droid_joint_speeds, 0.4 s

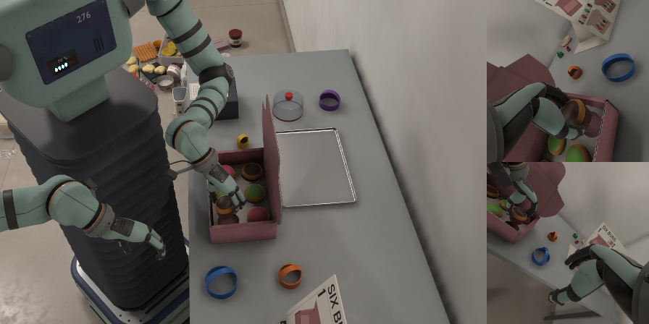R joints 53 65 -69 120 58 -53 57, 436 -151 1011, 6 5 -100, 80 60 8, 55, tips 13 5 105, 18 73 106, 3 73 106. L joints 25 19 -46 107 35 -117 108, 419 89 922, 0 1 -100, -96 -29 0, 43, tips 13 -12 105, 18 -67 105, 3 -67 105. Torso joints 377. Base. Camera 969 -377 1880, -48 46 -75, 71 71 -2

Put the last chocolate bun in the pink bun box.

[0.00, 0.00, 0.00, -0.01, 0.00, 0.01, -0.01, 0.31, 0.000, 0.000, 0.000, 0.000, 0.000, 0.000, 0.000, 0.000, 0.000, 0.01, -0.01, 0.00, -0.02, -0.01, 0.01, -0.01, 0.65, 0.000, 0.000, 0.000, 0.000, 0.000, 0.000, 0.000, 0.000, 0.000, 0.000, 0.000, 0.000, 0.000]
